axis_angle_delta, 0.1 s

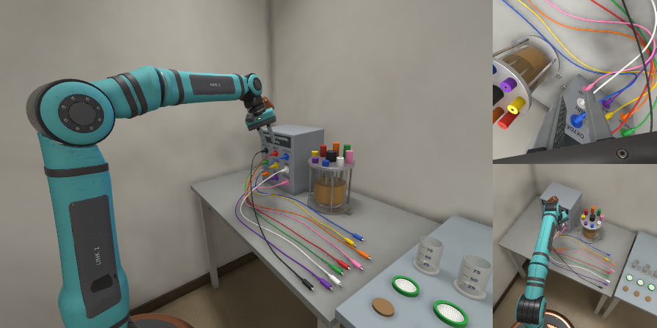R 622 379 1049, 33 0 -94, -87 39 -31, 22. Base. Camera 345 -469 1251, 19 93 -31, 97 -22 -7

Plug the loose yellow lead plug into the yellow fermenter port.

position: 2.8 -5.3 -0.2; rotation: -0.68 0.29 0.68 11.1
base: 0.0 0.0 0.0
